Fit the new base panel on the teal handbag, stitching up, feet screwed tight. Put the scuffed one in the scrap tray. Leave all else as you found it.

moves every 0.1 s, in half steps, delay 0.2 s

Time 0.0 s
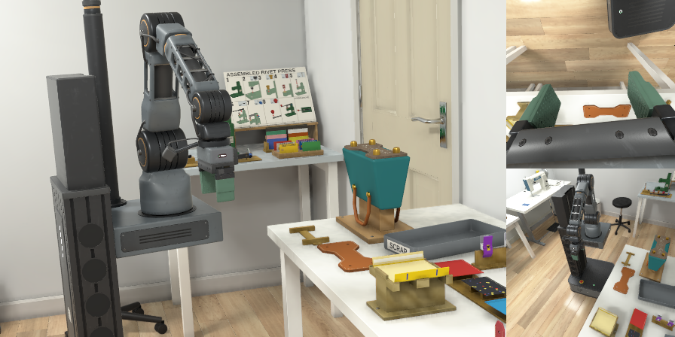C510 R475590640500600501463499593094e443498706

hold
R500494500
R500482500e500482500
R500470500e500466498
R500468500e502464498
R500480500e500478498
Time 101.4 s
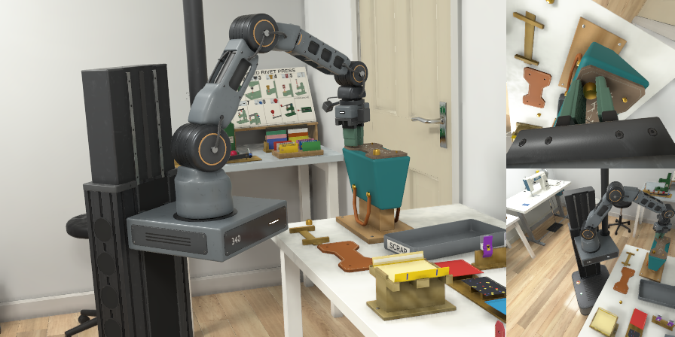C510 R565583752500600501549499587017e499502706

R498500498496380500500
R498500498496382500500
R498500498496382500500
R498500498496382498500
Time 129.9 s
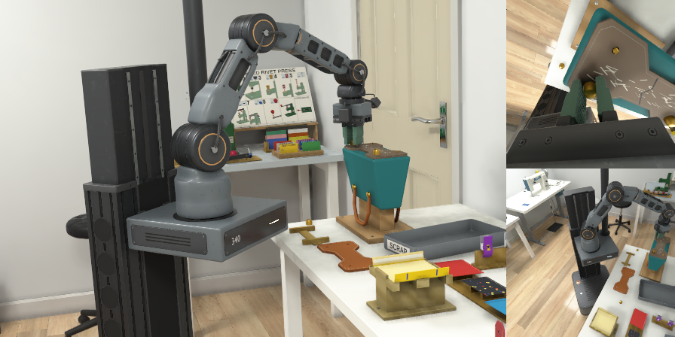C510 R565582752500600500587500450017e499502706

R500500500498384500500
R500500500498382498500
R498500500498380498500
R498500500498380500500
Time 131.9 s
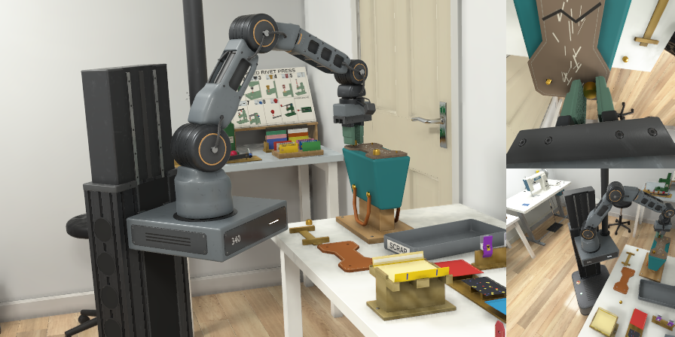C510 R565582752500600500421500439017e499502707

R500492498498380498500
R500492498498384500500
R500492498498402500500
R500492500498424498500
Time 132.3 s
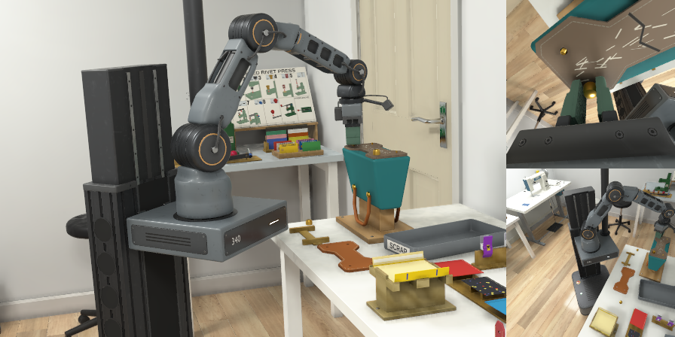C510 R565582752500600500508500400017e499502706

R500498500500456500500
hold
R500502498500498500500
hold
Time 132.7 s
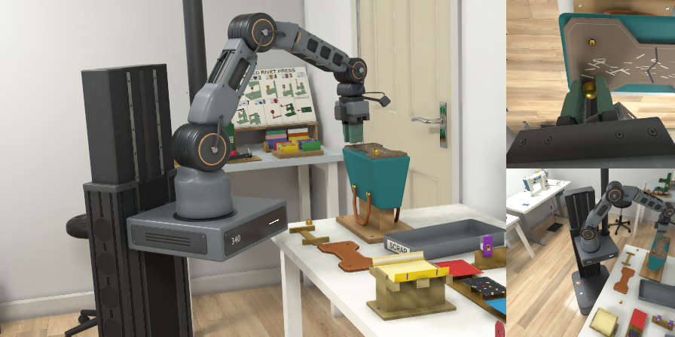C510 R565581752500600500543500410017e499502706

R500496500500502500500
R498476500500508500500
R496454500500520500500
R484444500500548500500
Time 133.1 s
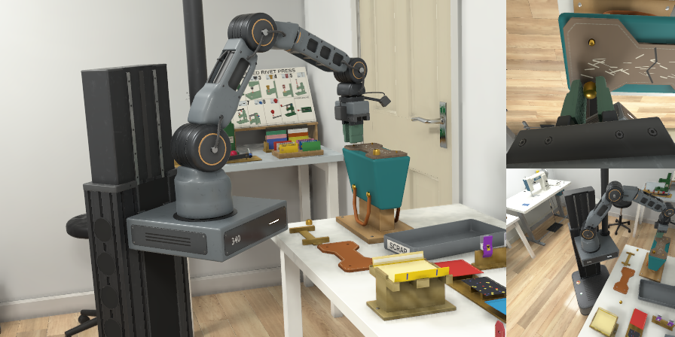C510 R565580752500600500542500409017e499502706

R468450499500576500500
R448482499500590500500
R432522499502596500500
R425558498502600500500
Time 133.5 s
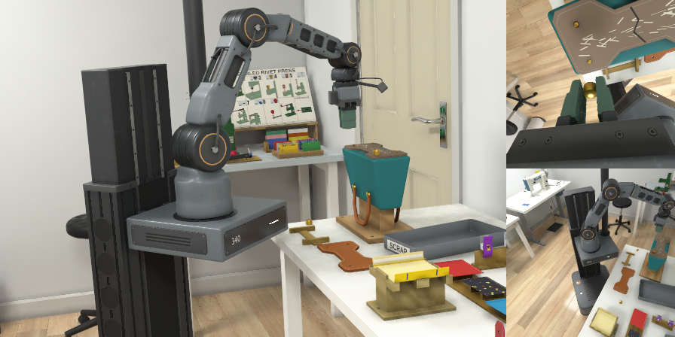C510 R558570752501600500492500400017e492497703

R421580498502600502500
R424594500502598502500
R430598501502600500500
R434602499502600500500
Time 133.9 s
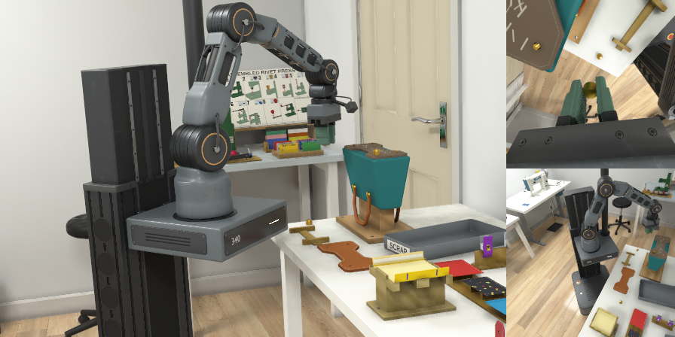C510 R543584752500600500433500426017e486495701

R438604498502600502500
R444606500502600502500
R450608501502598500500
R456610501502596500500
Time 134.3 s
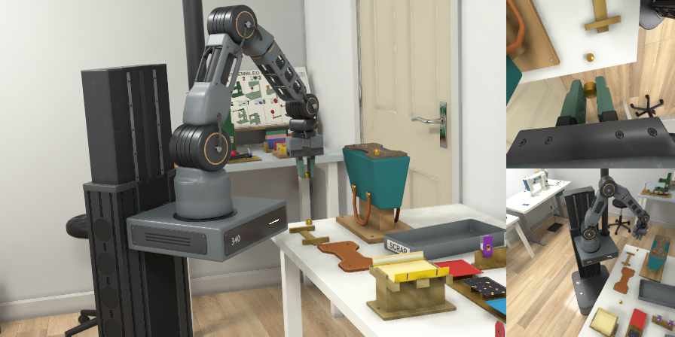C510 R529606751500600500400500491017e486496706

R464606500502588502500
R478590498502562502500
R490570499500532500500
R496546500500512500500
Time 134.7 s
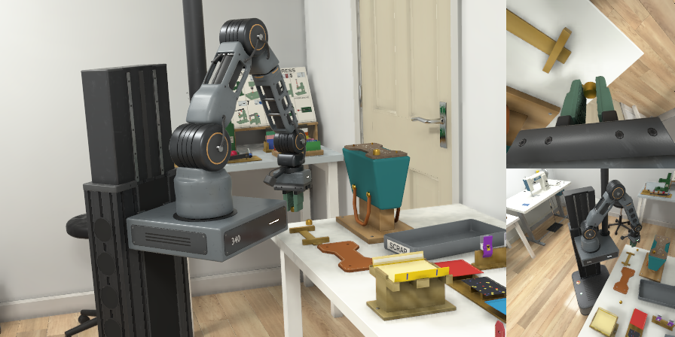C510 R520632751500600500419500558017e495507720

R500526500
R500512500
hold
R500502500500500500500
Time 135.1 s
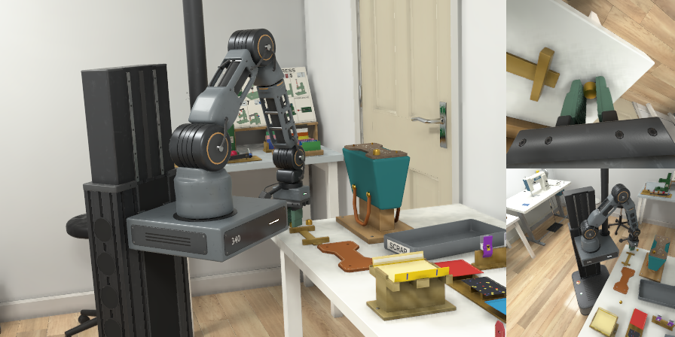C510 R519639751500600500422500562017e498511724

hold
R500500500
hold
hold
hold
R500500500500500500517
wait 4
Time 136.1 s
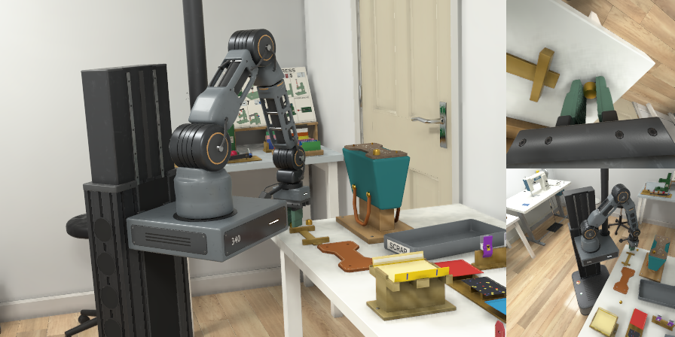C510 R519639751500600500422500563017e498511724

hold
R500498500
R500480500500504500500
R500456498500510500500
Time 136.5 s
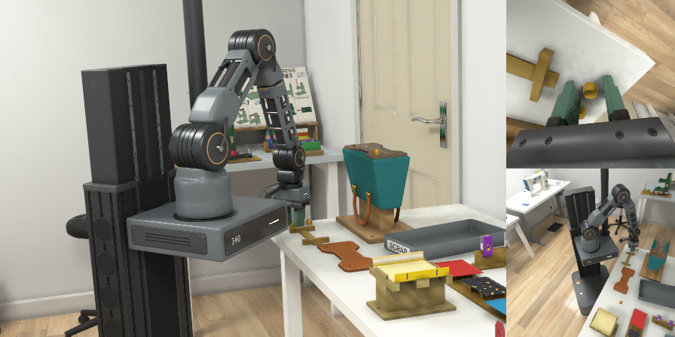C510 R519639751500600500422500563034e498511724

R503426494500536500500
R511404491500570500500
R520392484500594500500
R530388477500606500500
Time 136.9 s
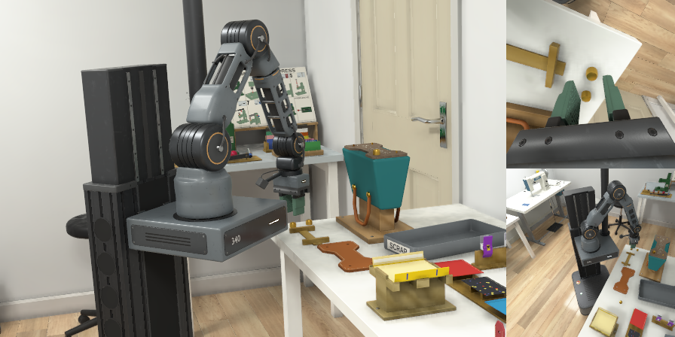C510 R521624751500600500442500582034e491502715

R541392470502612500500
R550396463502614500500
R558404456500612500500
R565408453500612500500
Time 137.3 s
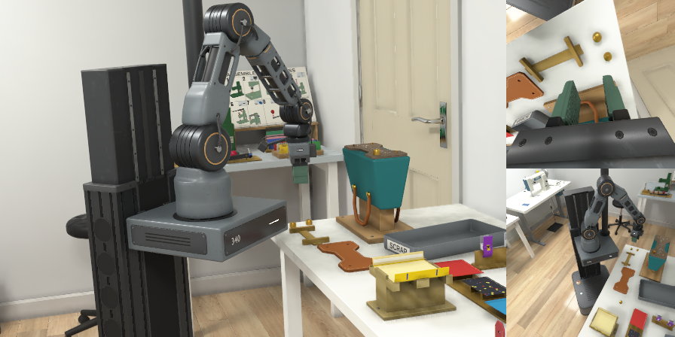C510 R529601744501600500520499598034e483494700

R571418448500612500500
R577424446500610500500
R580432441500610500500
R586440437500612500500
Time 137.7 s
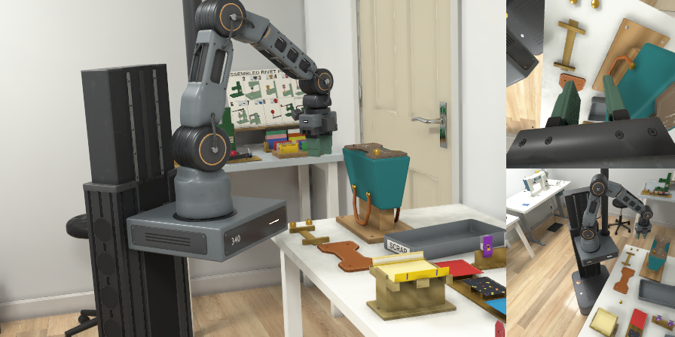C510 R544582733500600500586500551034e481492693

R590454434500612500500
R593466432500610498500
R584492439500610498500
R571518448500610500500
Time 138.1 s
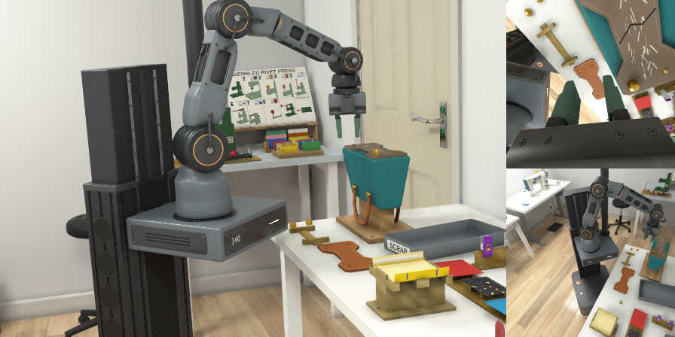C510 R560572721500600500598500480034e485492691

R549540467500600500500
R526554483500584498500
R508550495500554498500
R502534498500522498500
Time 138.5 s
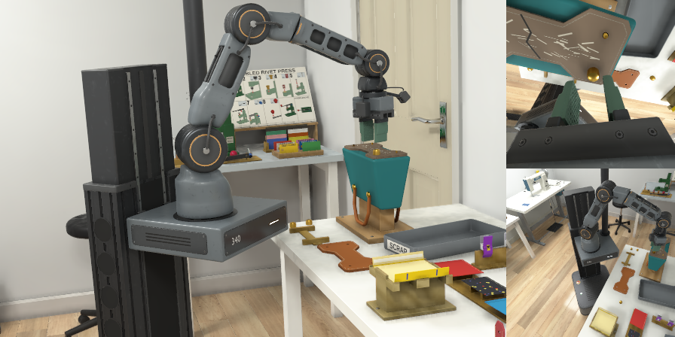C510 R574578712500600500550500413034e497497691

R500518500
hold
hold
hold
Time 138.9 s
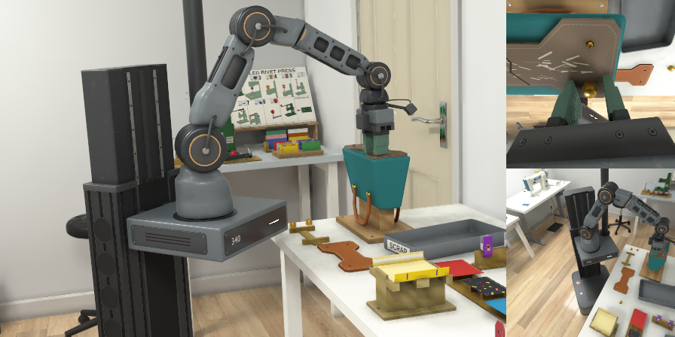C510 R574583712500600500541500409034e499498691

R500500500500496500466
R500502500500494500500
R500502500500494500500
R500500500500488500500
R500498500500466500500
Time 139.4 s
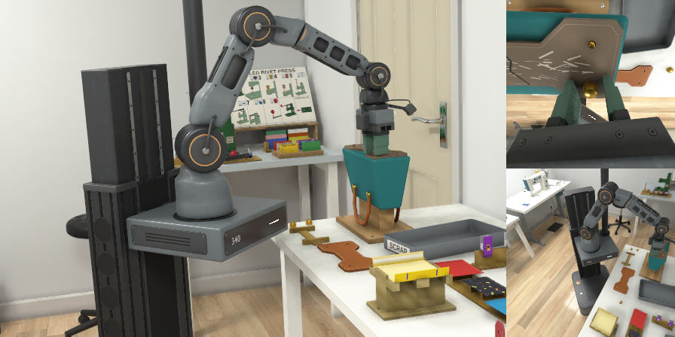C510 R574583712501600500543499410034e499498691

R500500500500440500500
R500500500500412502500
R500500500498390502500
R500500500498382500500
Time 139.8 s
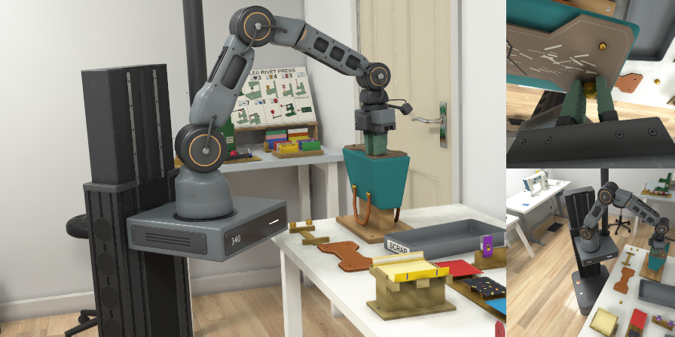C510 R574583711501600500565499424017e499498691

R500500500498382500500
R500500500498380500500
R500500500498380500500
R498500500498380500500
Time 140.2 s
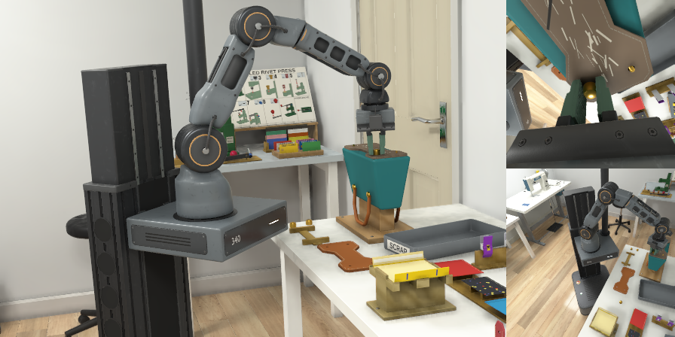C510 R574583711500600500600500509017e499498691

R498500500498380500500
R498500500496382500500
R498500500496382500500
R498500500496380500500
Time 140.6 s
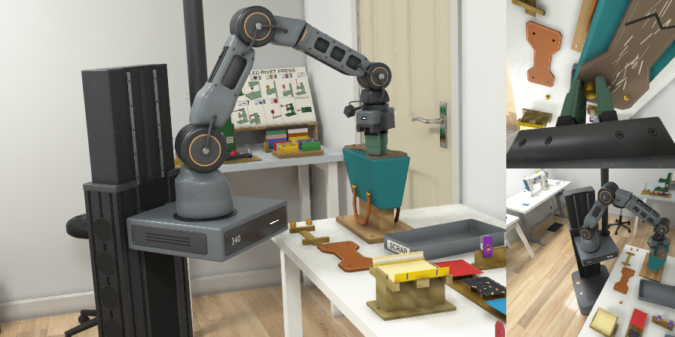C510 R574583712500600501555499584017e499498691

R498500498496380500500
R498500498496382500500
R498500498496380500500
R498500498496380498500
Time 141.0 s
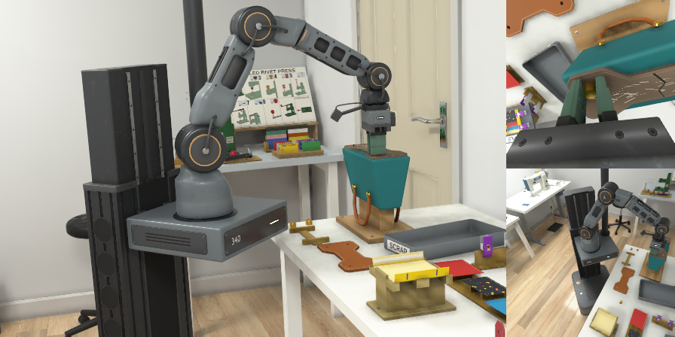C510 R574583712500600501469499595017e499498691

R498500498496382498500
R498500498496382498500
R498500498496380498500
R500500498496380496500
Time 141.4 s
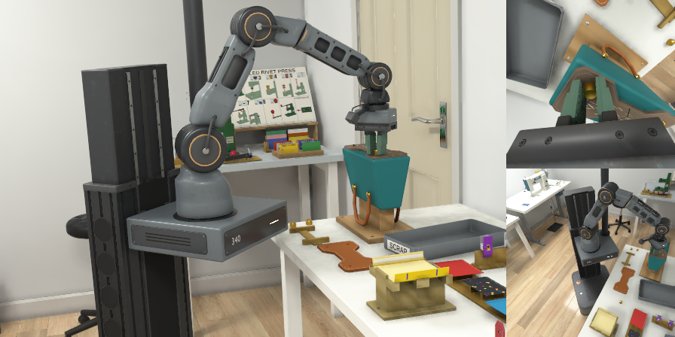C510 R574583712499600502411499545017e499498691

R500498498498380498500
R500498498498380498500
R500498498498382498500
R500498498498382498500
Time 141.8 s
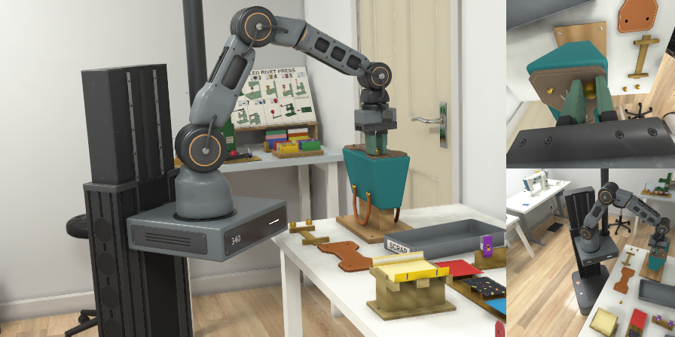C510 R574583712499600500414500449017e499498691

R500498498498384498500
R500498498498400498500
R500498498498424500500
R500498498498458500500
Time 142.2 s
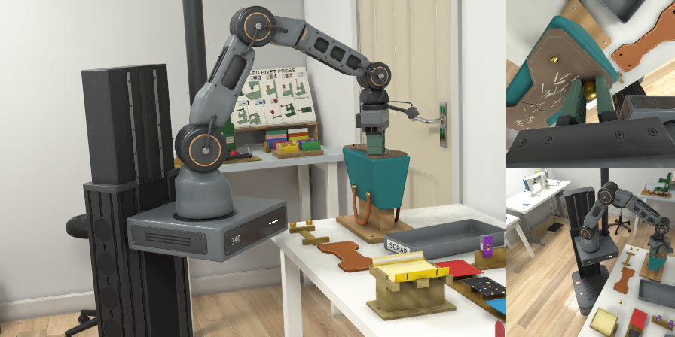C510 R574583712500600500474500403017e499498691

hold
R500500500498498500500
hold
R500500500500500500510
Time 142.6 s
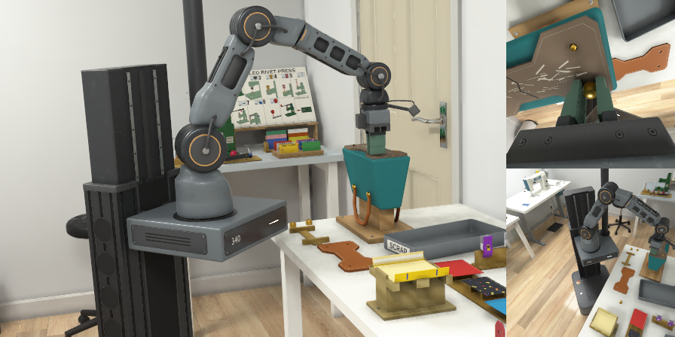C510 R574583712500600500510500401017e499498691

R500500500500504500507
R500500498498506500500
R500500498500506500500
R500500500500512500500
R500498500500534500500
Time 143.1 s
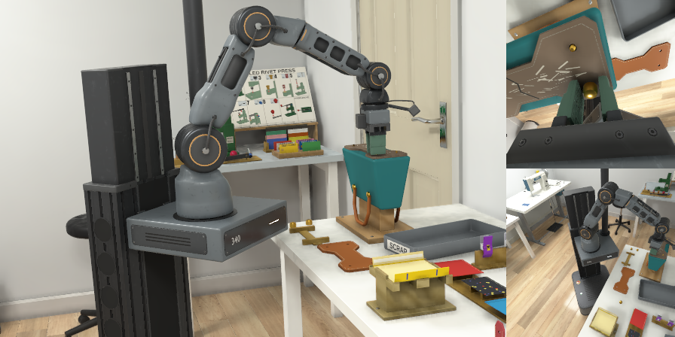C510 R574583711500600500508500400024e499498691

R500500500500560500500
R500500500502588498500
R500500500502610498500
R500500500502618500500
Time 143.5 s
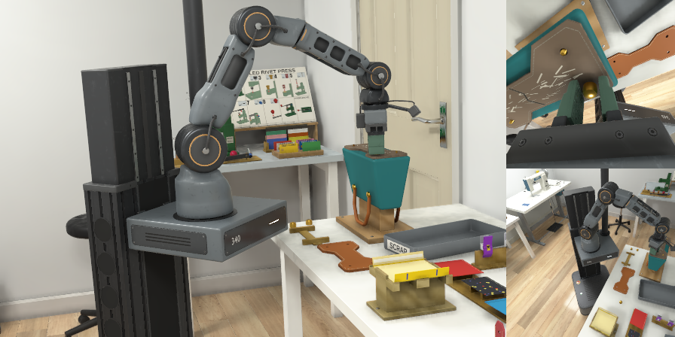C510 R574583711500600500474500403024e499498691

R500500500502618500500
R500500500500620500500
R500500500500618500500
R500500500502618500500
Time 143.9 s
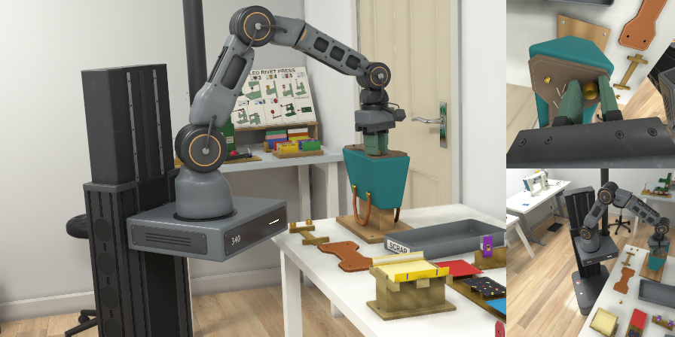C510 R574583712501600500409501458024e499498691

R500500500502620500500
R500498498502620500500
R500500500502618500500
R500500500502618500500
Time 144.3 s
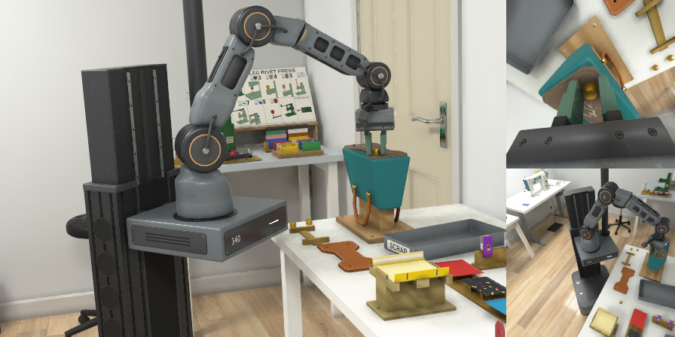C510 R574583712500600500411500545024e499498691

R500500500502618500500
R500500500500618500500
R500500500500620500500
R500500500502620500500
